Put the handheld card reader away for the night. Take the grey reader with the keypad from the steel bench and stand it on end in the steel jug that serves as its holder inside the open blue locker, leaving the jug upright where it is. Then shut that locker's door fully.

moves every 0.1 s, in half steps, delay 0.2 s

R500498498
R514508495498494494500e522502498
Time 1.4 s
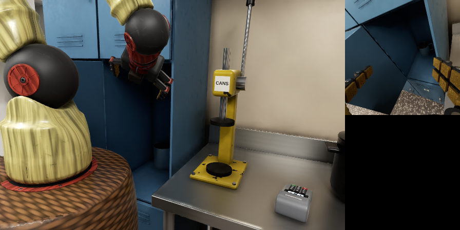C512 R476512424481542589592539501132e425402364

R535524489495486488500
R565544485492476479500
R591560479489466469500
R600568476487458461500
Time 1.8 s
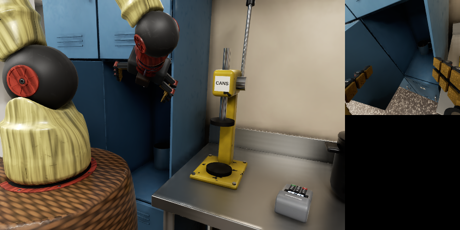C512 R480516423477546586594533507132e431402363

R602570476484456457500
R598568474484454451500
R596566470482452445500
R596562470481452441500
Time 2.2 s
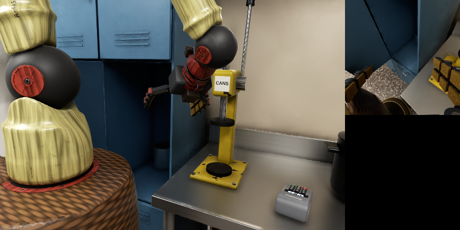C512 R502531419467561572593508535132e458406364

R594556468483452439500
R590550467483452437500
R586544467485452435500
R583534465485452435500
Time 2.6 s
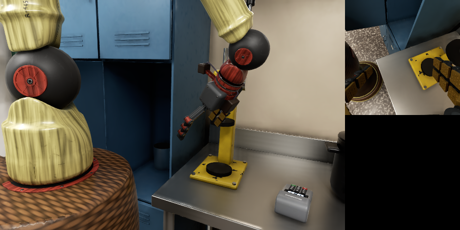C512 R523545413474581553571479567132e472410367

R581526463487454435500
R581518463489452435500
R579512461489448435500
R589508461487440439500
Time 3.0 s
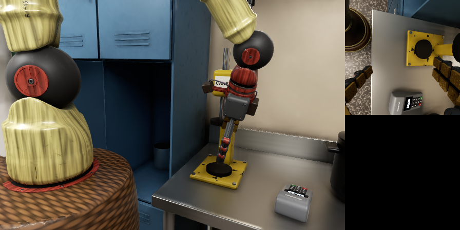C512 R542553406498592540528462588132e473413368

R599510462482432447500
R605518461476426456500
R605528457475422462500
R587530455477428470500
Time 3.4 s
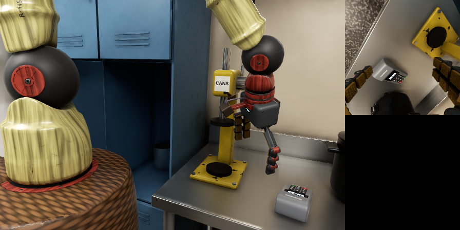C512 R562556398518592534470472591132e475417367

R563522457482442475500
R539512467487458483500
R524506478489472491500
R515502489492486495500
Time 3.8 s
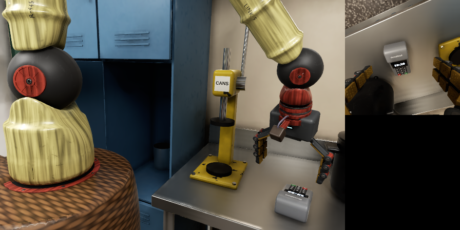C512 R580563389520593530426495567132e487426365

Re504516502
R500496498
hold
hold
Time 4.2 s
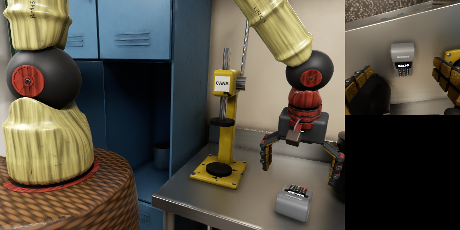C512 R583564387520594527420500560132e490429365

hold
hold
R496494498
hold
hold
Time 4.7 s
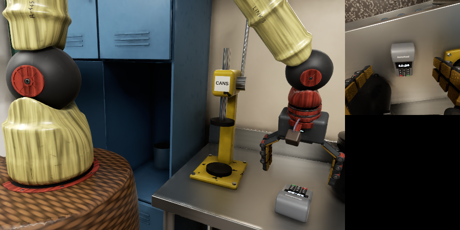C512 R583564387520594527420500560132e490429365

R496496500
hold
R498498500500498500476
R500510504
R503528510
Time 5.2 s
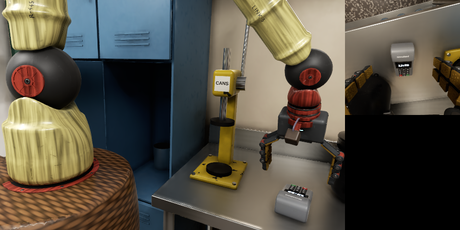C512 R582563387521594527420500560132e490429365

R507548515
R510562519
R507568517
R505568512
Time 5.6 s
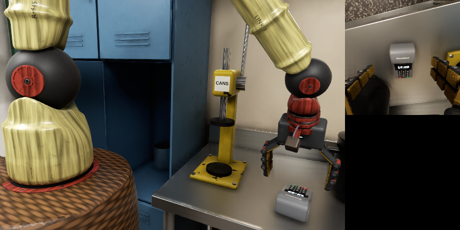C512 R584571390520594527420500559117e496435366

R500558506
R496544500
R496528498
R494518498
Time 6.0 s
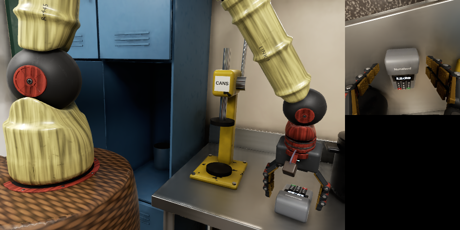C512 R586584392520594527420499559108e502442367

hold
R498500500
hold
R498498498500498500500
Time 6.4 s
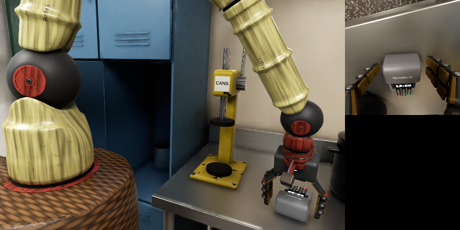C512 R585589392520594527420500560108e503445367

hold
R496496498
hold
hold
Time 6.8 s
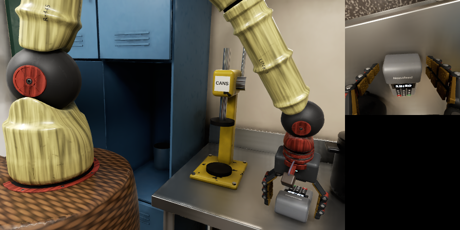C512 R586589392520594528419500559108e504445367

hold
hold
R496496500
hold
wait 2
